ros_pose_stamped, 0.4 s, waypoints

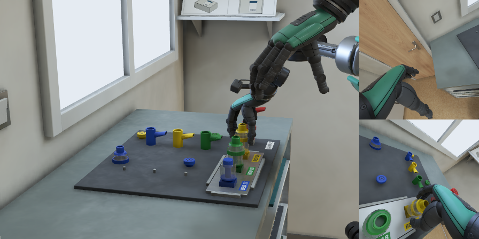R 400 -265 81, 0 -1 -100, 44 -90 1, 55, tips 14 12 124, 24 82 125, 6 82 125, -9 40 61, -21 40 56. L 422 266 336, -1 0 -100, -100 -3 1, 96, tips 15 12 123, 21 -106 124, 4 -106 125, -13 -107 122, -28 -104 102. Base. Camera 678 1174 553, -7 -96 -28, -100 8 -2
right_pose: {position: {x: 0.3997, y: -0.2648, z: 0.0805}, orientation: {x: 0.975, y: 0.224, z: -0.001, w: 0.005}}
right_gripper: {position: 0.0550}
right_thumb: {thumb_x: 0.0144, thumb_y: 0.0119, thumb_z: 0.1243}
right_index: {index_x: 0.0239, index_y: 0.0818, index_z: 0.1254}
right_middle: {middle_x: 0.0063, middle_y: 0.0821, middle_z: 0.1254}
right_ring: {ring_x: -0.0095, ring_y: 0.0399, ring_z: 0.0612}
right_little: {little_x: -0.0212, little_y: 0.0398, little_z: 0.0559}
left_pose: {position: {x: 0.4217, y: 0.2657, z: 0.3361}, orientation: {x: 0.718, y: -0.696, z: -0.003, w: 0.004}}
left_gripper: {position: 0.0960}
left_thumb: {thumb_x: 0.0151, thumb_y: 0.0120, thumb_z: 0.1231}
left_index: {index_x: 0.0211, index_y: -0.1057, index_z: 0.1242}
left_middle: {middle_x: 0.0040, middle_y: -0.1062, middle_z: 0.1253}
left_ring: {ring_x: -0.0125, ring_y: -0.1069, ring_z: 0.1215}
left_little: {little_x: -0.0281, little_y: -0.1044, little_z: 0.1022}
base: {forward: 0.0000, left: 0.0000, turn_left: 0.000}

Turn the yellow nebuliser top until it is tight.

right_pose: {position: {x: 0.3993, y: -0.2691, z: 0.0810}, orientation: {x: 0.901, y: 0.435, z: -0.001, w: 0.000}}
right_gripper: {position: 0.0554}
right_thumb: {thumb_x: 0.0143, thumb_y: 0.0113, thumb_z: 0.1243}
right_index: {index_x: 0.0239, index_y: 0.0821, index_z: 0.1254}
right_middle: {middle_x: 0.0063, middle_y: 0.0827, middle_z: 0.1254}
right_ring: {ring_x: -0.0095, ring_y: 0.0399, ring_z: 0.0643}
right_little: {little_x: -0.0213, little_y: 0.0391, little_z: 0.0588}
left_pose: {position: {x: 0.4218, y: 0.2653, z: 0.3359}, orientation: {x: 0.716, y: -0.698, z: -0.005, w: 0.001}}
base: {forward: -0.0003, left: 0.0004, turn_left: 0.000}
